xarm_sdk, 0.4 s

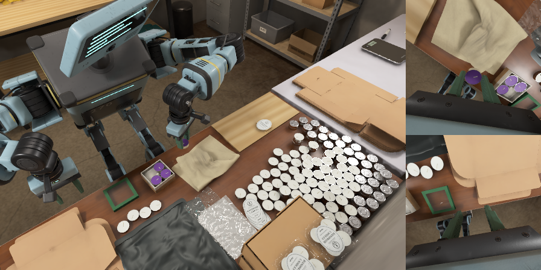R 464 -275 121, 0 -1 -100, 1 -100 1, 50. L 477 118 90, -1 1 -100, 46 -89 -1, 36. Base. Camera 987 -159 789, -53 38 -76, 60 80 -2
right.set_servo_cartesian([464.4, -274.6, 121.2, 179.6, 0.2, 0.5])
right.set_gripper_position(388)
left.set_servo_cartesian([477.0, 117.6, 90.4, -179.4, 0.3, 27.2])
left.set_gripper_position(280)
base.move(0.0, 0.0, 0.0)

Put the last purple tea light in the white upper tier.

right.set_servo_cartesian([464.5, -274.4, 121.1, 179.7, 0.2, 0.5])
left.set_servo_cartesian([484.6, 1.0, 87.8, -179.8, 0.3, 27.2])
left.set_gripper_position(243)
